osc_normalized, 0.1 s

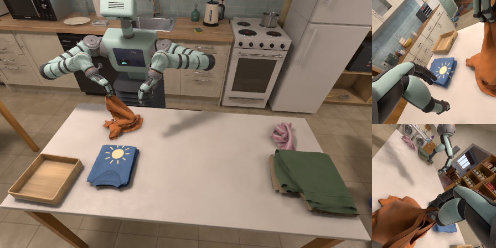R 464 -16 1007, 12 18 -98, 54 82 22, 0, tips 13 41 101, 19 49 105, 4 47 104. L 517 198 1033, 8 -4 -100, -86 50 -9, 50, tips 12 -8 105, 18 -71 106, 3 -71 105. Base. Camera 1262 443 1610, -72 -4 -70, -8 100 2

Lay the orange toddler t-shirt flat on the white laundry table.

[0.006, 0.009, 0.040, 0.007, -0.006, -0.017, 1.00, 0.000, 0.000, 0.000, 0.000, 0.000, 0.000, 0.000, 0.000, 0.000, 0.000, 0.000, 0.000, 0.000, 0.000, 0.000, -0.25, 0.000, 0.000, 0.000, 0.000, 0.000, 0.000, 0.000, 0.000, 0.000, 0.000, 0.000, 0.000]
